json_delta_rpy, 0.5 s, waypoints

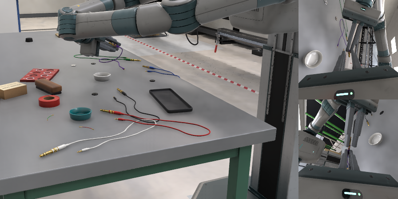R 545 -216 104, -50 81 -32, 49 -4 -87, 7. L 569 -187 113, -71 -60 -37, -23 -30 93, 22. Base. Camera 1033 1187 387, -39 -87 -32, -91 40 1

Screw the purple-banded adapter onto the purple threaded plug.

{"right": {"position": {"x": 0.2, "y": 0.0, "z": -0.1}, "grip": 0.00}, "left": {"position": {"x": 0.4, "y": -0.4, "z": 0.1}, "rotation": {"roll": 21.1, "pitch": 14.1, "yaw": 13.0}, "grip": 0.13}, "base": {"forward": -0.1, "left": 0.0, "turn_left": 0.0}}
